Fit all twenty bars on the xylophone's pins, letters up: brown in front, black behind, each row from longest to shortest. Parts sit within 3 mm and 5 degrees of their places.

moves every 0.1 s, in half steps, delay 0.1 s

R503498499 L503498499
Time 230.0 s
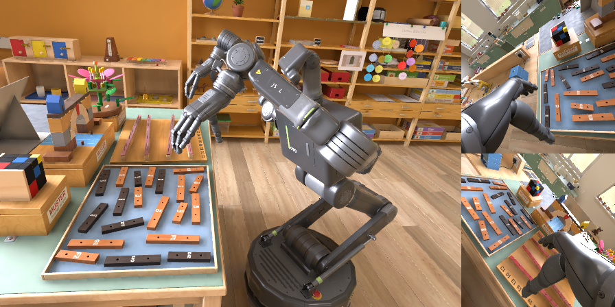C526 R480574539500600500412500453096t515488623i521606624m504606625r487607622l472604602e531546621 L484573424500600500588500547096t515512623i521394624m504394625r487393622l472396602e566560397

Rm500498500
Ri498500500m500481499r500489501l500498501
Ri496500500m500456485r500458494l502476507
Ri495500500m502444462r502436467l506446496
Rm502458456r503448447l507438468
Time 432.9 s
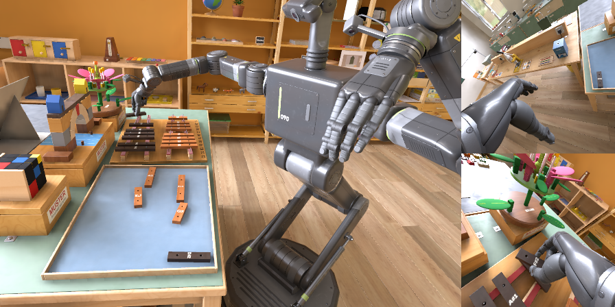C526 R396615596483598490451500587010t515529624i515564626m507544567r490542560l478540554e490553603 L550542364500600500577500564096t515512623i521394624m504394625r487393622l472396602e621551366

R502498597500542500500
R504500608500540500500
R504512602503534499500e490510493
R505528578503522499500
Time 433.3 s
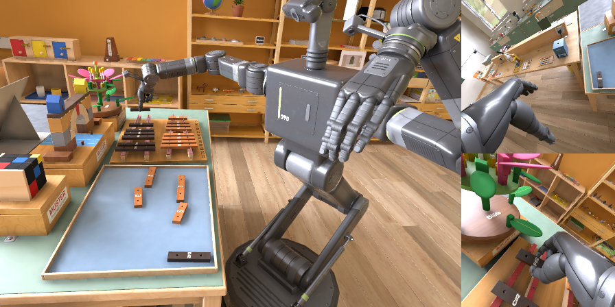C526 R396616617481598495477500597010t515529624i515564626m507544567r490542560l478540554e488554602 L550542364500600500577500564096t515512623i521394624m504394625r487393622l472396602e621551366

R502534547502512501500
R500528522
R502520505
hold
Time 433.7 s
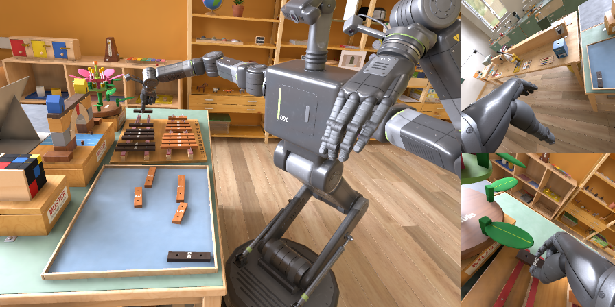C526 R396623623481598497482500598010t515529624i515564626m507544567r490542560l478540554e487555601 L550542364500600500577500564096t515512623i521394624m504394625r487393622l472396602e620551366

hold
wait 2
Rt500505499
hold
R500496496
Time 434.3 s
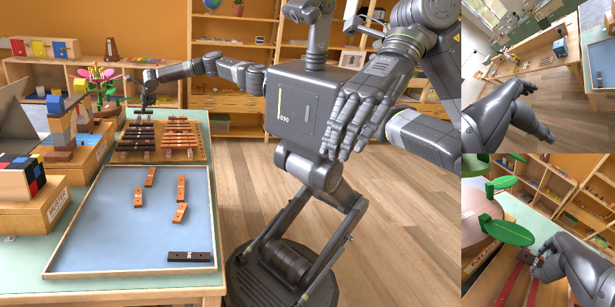C526 R396623623481598497482500598010t515529624i515564626m507544567r490542560l478540554e487555601 L550542364500600500577500564096t515512623i521394624m504394625r487393622l472396602e620551366

hold
hold
hold
R502500496
R502504496500498500500
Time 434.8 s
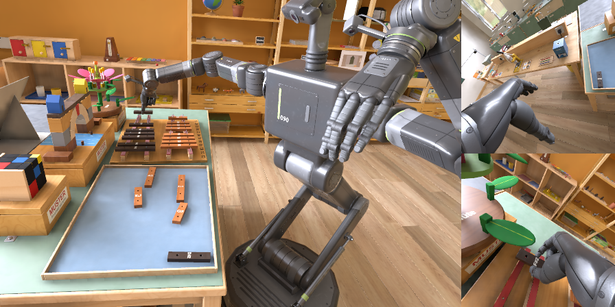C526 R396623623481598497482500598010t515529624i515564625m507544567r490542560l478540554e486555601 L550542364500600500577500564096t515512623i521394624m504394625r487393622l472396602e620551366

R502506496
R501508498
R501510498
R501512498
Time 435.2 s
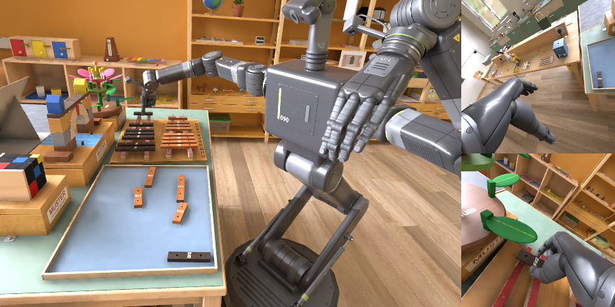C526 R396625623481598496481500598010t515529624i515564625m507544567r490542560l478540554e486555600 L550542364500600500577500564096t515512623i521394624m504394625r487393622l472396602e620551366

R503508499
hold
hold
R501496498
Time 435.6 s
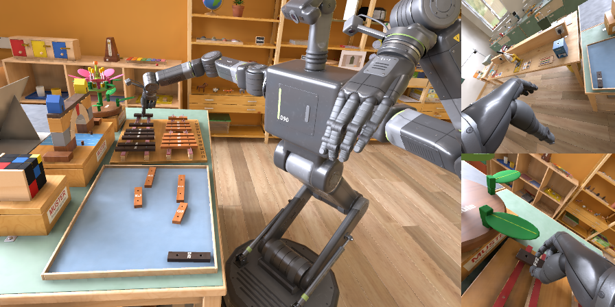C526 R396627623481598496481500598010t515529624i515564625m507544567r490542560l478540554e486555600 L550542364500600500577500564096t515512623i521394624m504394625r487393622l472396602e620551366

hold
R501502498t500502499i501497499
R501510498t500501500i500499500
R501512498t500499500i500501500
Rt500499500i499502500
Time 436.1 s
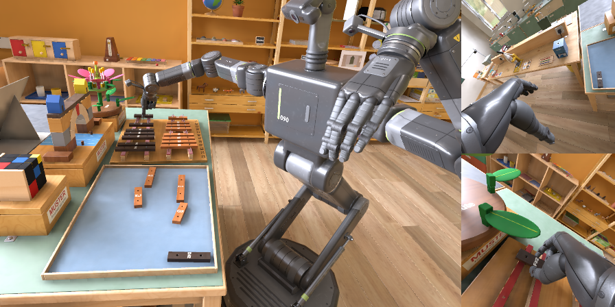C526 R396629623481598496481500598011t515528624i515565626m507544567r490542560l478540554e485555600 L550542364500600500577500564096t515512623i521394624m504394625r487393622l472396602e620551366

Rt500498500i500503500
Rt500497500i500503500
R501490498t500498500i500503500m500500501r500500501l500500501
R501480498501500498500m500500502r500500502l500499502
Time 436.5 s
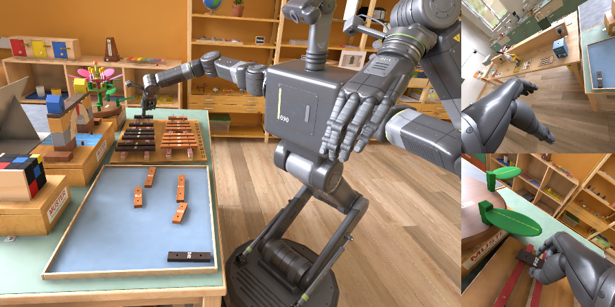C526 R396629623481598496481500598016t515525624i515568626m507544567r490542560l478540554e485555600 L550542364500600500577500564096t515512623i521394624m504394625r487393622l472396602e620551366

R501460489501498498500r500500503l501499504
R500440473502494496500m500500502r500500503l501499504
R499436446500486496500m500500502
R499448415500478496500m500500502r500500502l500500502
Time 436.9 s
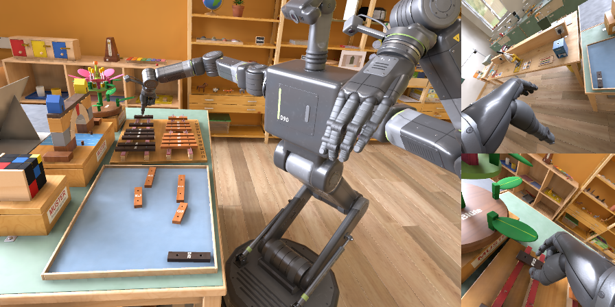C526 R396619618483599496477500597016t515525624i515569626m507544570r490541563l479539558e487554601 L550542364500600500577500564096t515512623i521394624m504394625r487393622l472396602e620551366

R499468391501472498500m500500502
R500486380501468498500m500500502
R503496379502468496500m500500502r500499501
R505498378502468496500m500500502
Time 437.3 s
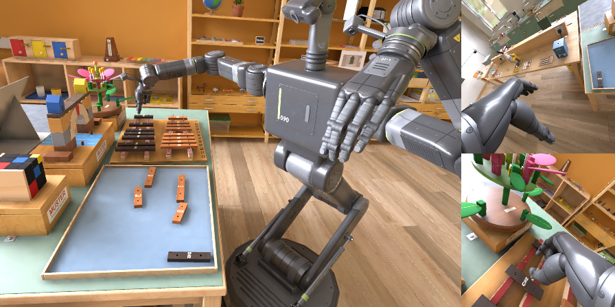C526 R396615595486599494458499591016t515525624i515569626m507543572r490541565l479539559e487554601 L550542364500600500577500564096t515512623i521394624m504394625r487393622l472396602e620551366

R509498380502468496500m500500502r500499501
R514498378500468496500
R519498378500468496500
R524498381501468498500
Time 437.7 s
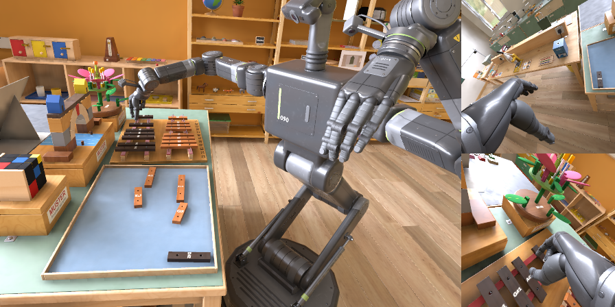C526 R399615571490599493439500579016t515525624i515569626m507543574r490540566l479539560e484554599 L550542364500600500577500564096t515512623i521394624m504394625r487393622l472396602e620551366

R529500383501468498500
R535500386501468498500
R541498387502468496500
R547498387502468496500
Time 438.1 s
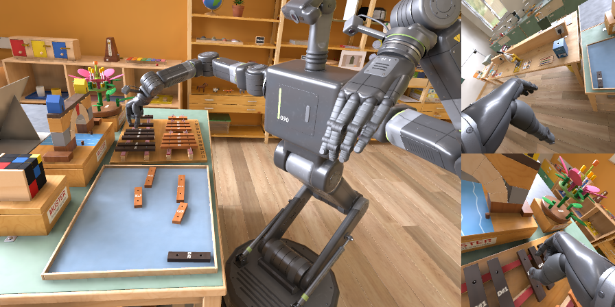C526 R406615548493599492423500564016t515525624i515569626m507543574r490540566l479539560e479555596 L550542364500600500577500564096t515512623i521394624m504394625r487393622l472396602e620551366

R552498392501468498500
R556498392501468498500
R560498398504470497500
R565498401504472497500
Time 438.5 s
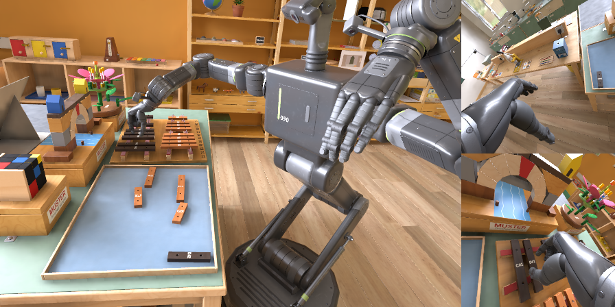C526 R417615527496600493411500546016t515525624i515569626m507543574r490540566l479539560e474556591 L550542364500600500577500564096t515512623i521394624m504394625r487393622l472396602e620551366

R570498400503472499500e461506461
R573498404501472498500
R574498407501472498500
R579500409504472497500
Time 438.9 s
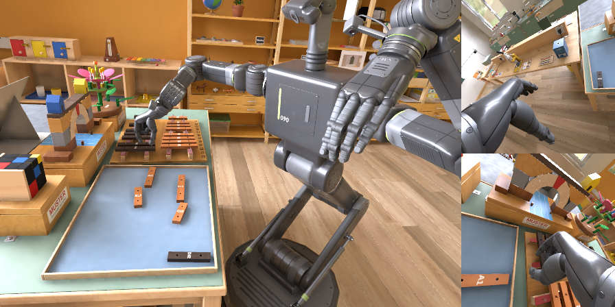C526 R431615507498600494404500528016t515525624i515569626m507543574r490540566l479539560e466558582 L550542364500600500577500564096t515512623i521394624m504394625r487393622l472396602e620551366

R581500410503472499500
R583498411503472499500e455510423
R582502413503474499500e455506414
R584508414503474499500
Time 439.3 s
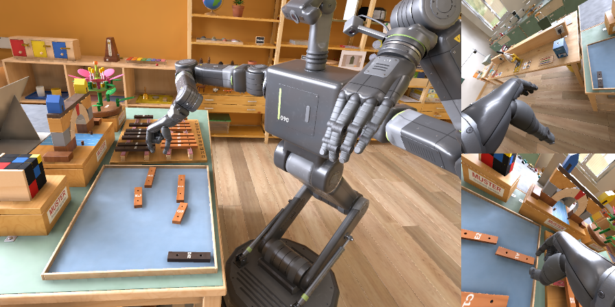C526 R447615490499600496400499509016t515525624i515569626m507543574r490540566l479539560e457560567 L550542364500600500577500564096t515512623i521394624m504394625r487393622l472396602e620551366

R584522418503474499500
R579540423503476499500
R565556438503480499500e482536409
R544562459503488499500
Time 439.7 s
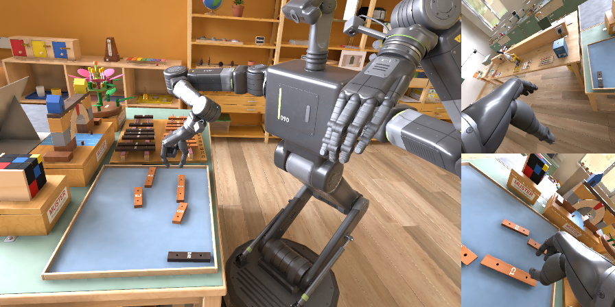C526 R463623474500600498400500493016t515525624i515569626m507543574r490540566l479539560e451566547 L550542364500600500577500564096t515512623i521394624m504394625r487393622l472396602e620551366

R526554479503492499500
R513538491
R503520499
R501508503500500500500
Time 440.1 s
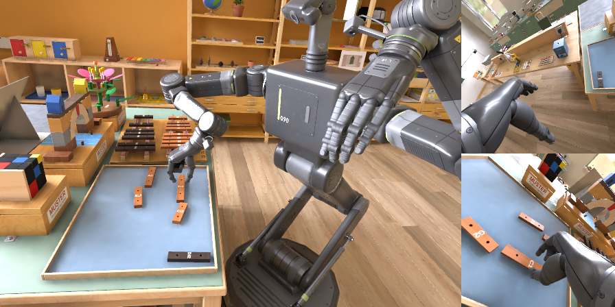C526 R466631471500600500401500489016t515525624i515569626m507543574r490540566l479539560e451571541 L550542364500600500577500564096t515512623i521394624m504394625r487393622l472396602e620551366

hold
hold
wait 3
R500498504
hold
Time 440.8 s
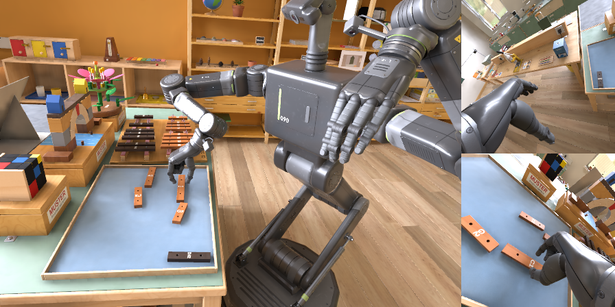C526 R466631472500600500401500489016t515525624i515569626m507543574r490540566l479539560e451571541 L550542364500600500577500564096t515512623i521394624m504394625r487393622l472396602e620551366

hold
hold
R501512503
R500524504
R500530504
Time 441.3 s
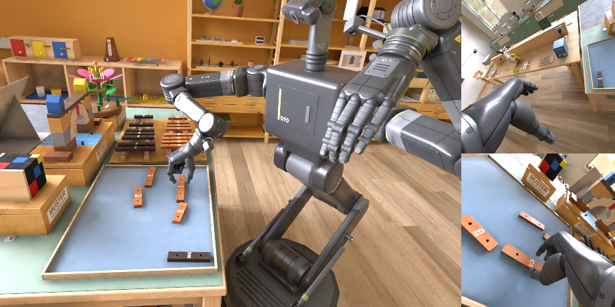C526 R466633472500600500401500489016t515525624i515569626m507543574r490540566l479539560e451572542 L550542364500600500577500564096t515512623i521394624m504394625r487393622l472396602e620551366

R499524502
hold
R502504501
hold
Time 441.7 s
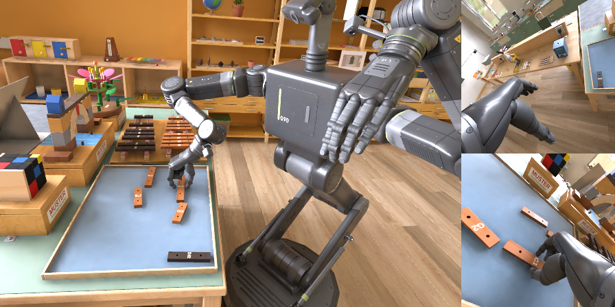C526 R466637472500600500401500489016t515525624i515569626m507543574r490540566l479539560e452574542 L550542364500600500577500564096t515512623i521394624m504394625r487393622l472396602e620551366

hold
Rt500505500i500494500
hold
Rt500505500i500494500
Rt500504500i501493500
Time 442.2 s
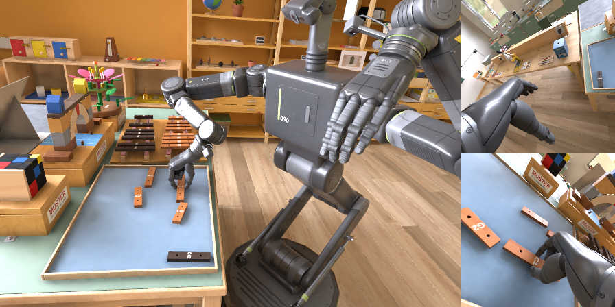C526 R466637472500600500401500489011t515529625i515566626m507543574r490540566l479539560e452574542 L550542364500600500577500564096t515512623i521394624m504394625r487393622l472396602e620551366

Rt501503499i501494498
Rt501504499i501493498m500500497r500500497l500500497
R499492502t501505498i501495498
R499482502m500500497r500500497l501500497
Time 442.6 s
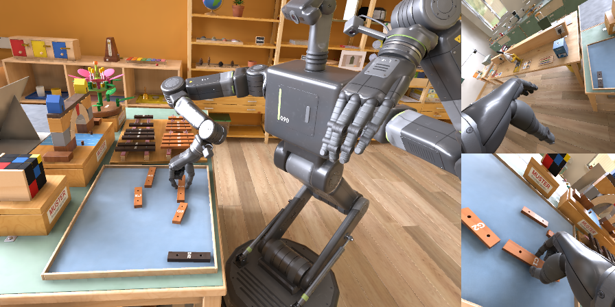C526 R466637472500600500401500489010t515528625i515563625m507543572r490540564l478539557e452574542 L550542364500600500577500564096t515512623i521394624m504394625r487393622l472396602e620551366

R494462504500498500500m500500497r500500497l501501498e497474507
R483440507502494501500e495458520
R460424514500486500500
R436426523500476500500t500505499m500500498r500501499l500500499
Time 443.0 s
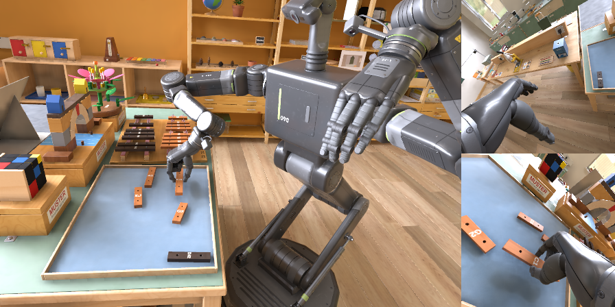C526 R462627473500600500401500485010t515529624i516564626m507544569r490540561l479540555e451567546 L550542364500600500577500564096t515512623i521394624m504394625r487393622l472396602e620551366

R415436530500466500500
R407450533500462500500
R408466535498460499500
R412478535498460499500
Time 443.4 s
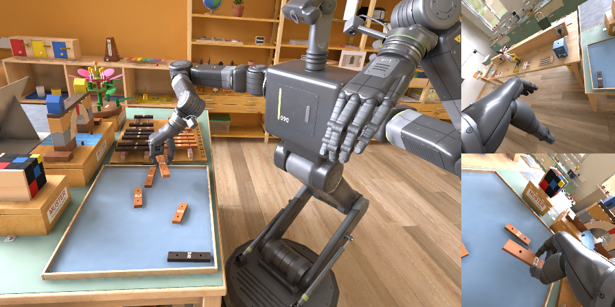C526 R445617479501600500408501461010t515529624i516564626m507544567r490541560l479540555e457559567 L550542364500600500577500564096t515512623i521394624m504394625r487393622l472396602e620551366

R420486537499460502500
R428492539499460502500
R438496541500458500500
R452498544500460500500
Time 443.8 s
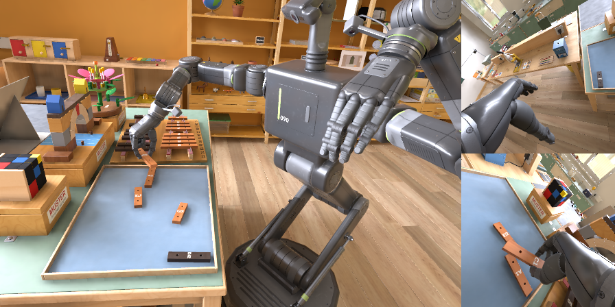C526 R430615487501600501422501437010t515529624i516564626m507544567r490541560l479540555e464558579 L550542364500600500577500564096t515512623i521394624m504394625r487393622l472396602e620551366

R465498545499460502500
R478498547499460502500
R490498548500458500500
R503498550500458500500
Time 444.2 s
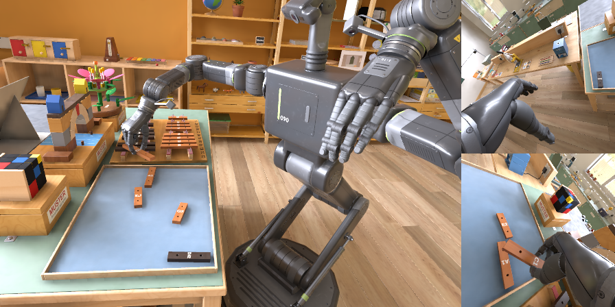C526 R424615496500600500442500418010t515529624i516564626m507544567r490541560l479540555e470557586 L550542364500600500577500564096t515512623i521394624m504394625r487393622l472396602e620551366

R514498553500460500500
R529498556499460502500
R539498557500460500500
R552498558500458500500
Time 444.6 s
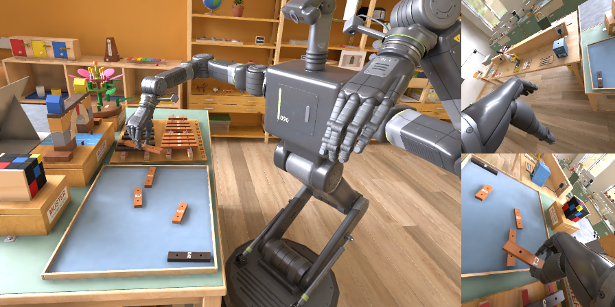C526 R429615507500600500466500406010t515529624i516564626m507544567r490541560l479540555e478556594 L550542364500600500577500564096t515512623i521394624m504394625r487393622l472396602e620551366

R561498558500458500500e549500541
R571500561500458500500e558502541
R577506561501460498500e561502540
R582514564501460498500e564500537
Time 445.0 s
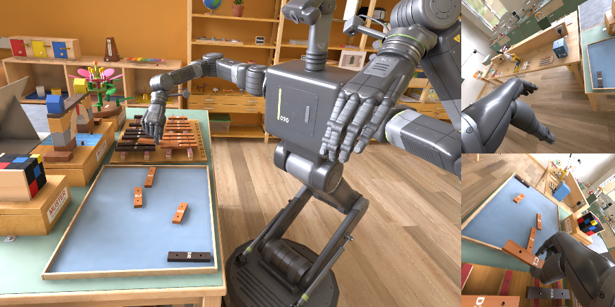C526 R442616519499600500494500400010t515529624i516564626m507544567r490541560l479540555e489555602 L550542364500600500577500564096t515512623i521394624m504394625r487393622l472396602e620551366

R578520560501462498500
R565526549500468500500
R543528530500480500500
R525528517501490498500
